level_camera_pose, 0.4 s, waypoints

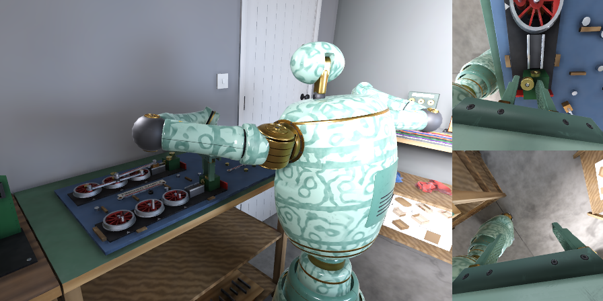R 623 376 1293, 0 100 2, 88 -1 48, 98. L -59 430 934, 0 100 0, -50 0 87, 34. Base. Camera 508, 0 33 94, 100 -1 0
R656594573500600502588499548098 L485607484500600500450500587034 B500500500

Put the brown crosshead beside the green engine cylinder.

L485600486500600500450500587037
